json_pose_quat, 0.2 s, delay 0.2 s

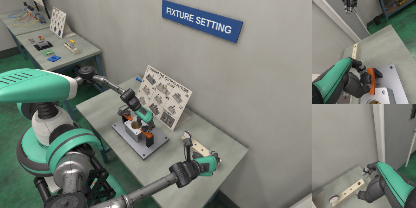R 437 -526 288, 59 49 -64, 64 -77 1, 44, tips 15 17 124, 24 76 125, 7 77 125, -10 40 66, -21 39 59. L 414 -167 156, 1 1 -100, -37 93 1, 31, tips 15 -23 124, 24 -69 126, 6 -69 125, -10 -42 56, -22 -42 51. Base. Camera 8 -691 963, 50 53 -68, 73 -68 0
{"right": {"position": [0.437, -0.526, 0.288], "rotation": [0.141, -0.851, -0.312, -0.398], "gripper": 0.044, "thumb": [0.015, 0.017, 0.124], "index": [0.024, 0.076, 0.125], "middle": [0.007, 0.077, 0.125], "ring": [-0.010, 0.040, 0.066], "little": [-0.021, 0.039, 0.059]}, "left": {"position": [0.414, -0.167, 0.156], "rotation": [0.004, -0.187, 0.982, 0.005], "gripper": 0.031, "thumb": [0.015, -0.023, 0.124], "index": [0.024, -0.069, 0.126], "middle": [0.006, -0.069, 0.125], "ring": [-0.010, -0.042, 0.056], "little": [-0.022, -0.042, 0.051]}, "base": [0.000, 0.000, 0.000]}

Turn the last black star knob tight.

{"right": {"position": [0.436, -0.526, 0.288], "gripper": 0.045, "index": [0.024, 0.077, 0.125], "middle": [0.006, 0.076, 0.125]}, "left": {"position": [0.414, -0.166, 0.156], "rotation": [0.004, 0.215, 0.976, 0.001], "gripper": 0.016, "thumb": [0.017, -0.039, 0.120], "index": [0.023, -0.058, 0.123], "middle": [0.006, -0.061, 0.123], "ring": [-0.011, -0.042, 0.056]}}
